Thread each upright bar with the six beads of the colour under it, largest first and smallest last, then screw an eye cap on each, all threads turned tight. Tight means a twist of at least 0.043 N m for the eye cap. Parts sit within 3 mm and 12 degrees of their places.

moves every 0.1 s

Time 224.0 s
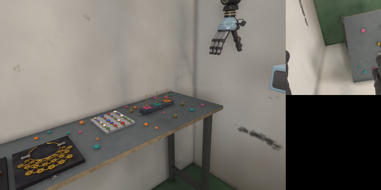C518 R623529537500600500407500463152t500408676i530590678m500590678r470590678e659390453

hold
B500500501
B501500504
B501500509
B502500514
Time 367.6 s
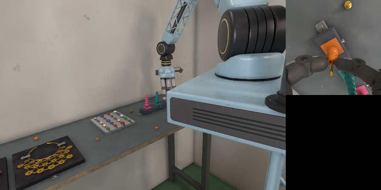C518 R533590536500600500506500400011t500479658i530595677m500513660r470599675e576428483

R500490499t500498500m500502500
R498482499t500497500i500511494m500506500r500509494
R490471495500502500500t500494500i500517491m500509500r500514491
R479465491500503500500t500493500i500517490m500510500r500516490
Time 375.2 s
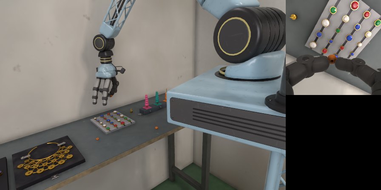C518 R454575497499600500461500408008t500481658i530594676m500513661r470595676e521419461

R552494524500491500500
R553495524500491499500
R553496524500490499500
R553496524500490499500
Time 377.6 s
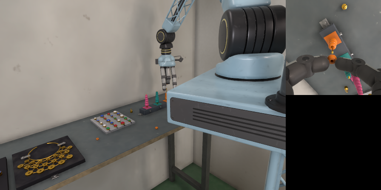C518 R533574537500600500506500400008t500481658i530594676m500513661r470595676e580419475

R498511500500500504500
R499514500
R500512500
R499509499
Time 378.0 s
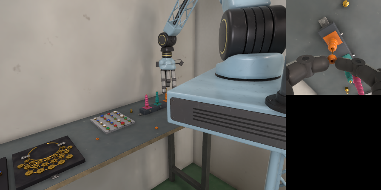C518 R532579536496600499506500400008t500481658i530594676m500513661r470595676e582422477

R499506499
R500505500
R500507500
R500515500
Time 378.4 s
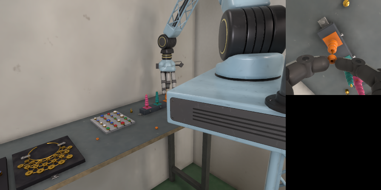C518 R532582536496600499506500400008t500481658i530594676m500513661r470595676e581423478

R500521500
R500517500
hold
hold
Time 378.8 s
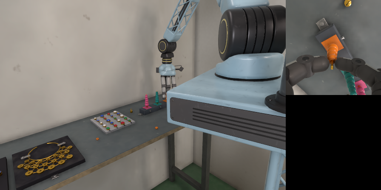C518 R532587536496600499506500400008t500481658i530594676m500513661r470595676e580427481

hold
hold
R500501500t500502499m500496498
R500502500t500499500m500499500
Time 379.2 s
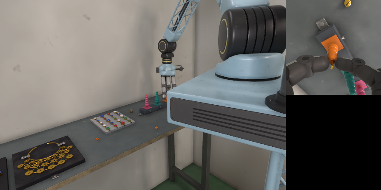C518 R532587536496600500506500400008t500481658i530594676m500513661r470595676e580427481

R500500500m500501500
R500497500t500499500
R500489500t500498500m500502500
R499483497t500497500i500510495m500505500r500510495
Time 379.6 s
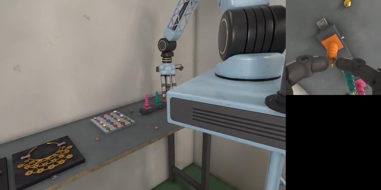C518 R532585537496600500506500400011t500480658i530594676m500514661r470595676e580426481

R495474487t500494500i500517491m500508500r500517491
R491470473t500493500i500517491m500510500r500517490
R486479459t500495500i500516490r500516489
R484494450500500499500t500498499i500514489r500513490
